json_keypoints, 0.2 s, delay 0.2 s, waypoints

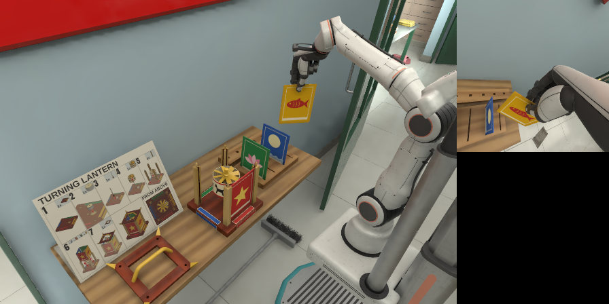R 547 -116 377, 3 1 -100, 84 -54 2, 0, tips 21 55 176, 34 75 178, 9 75 177, -14 60 80, -31 59 72. Base. Camera -145 899 948, 58 -54 -61, -66 -75 3
{"arm": {"points": [544.0, -117.5, 497.1, 538.7, -110.7, 377.0, 555.5, -121.4, 377.3], "thumb": [21.2, 54.7, 176.0], "index": [33.7, 74.8, 177.8], "middle": [8.7, 75.3, 177.4], "ring": [-14.1, 60.2, 79.6], "little": [-30.9, 59.3, 72.2]}, "base": [0.0, 0.0, 0.000]}

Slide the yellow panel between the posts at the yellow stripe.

{"arm": {"points": [517.0, -79.8, 508.8, 511.2, -73.8, 388.6, 530.5, -79.1, 389.1], "thumb": [23.1, 68.5, 171.3], "index": [32.3, 67.8, 175.8], "middle": [8.2, 70.0, 174.2], "ring": [-14.3, 60.5, 79.3], "little": [-30.1, 58.9, 73.0]}, "base": [-0.4, -0.8, 0.000]}
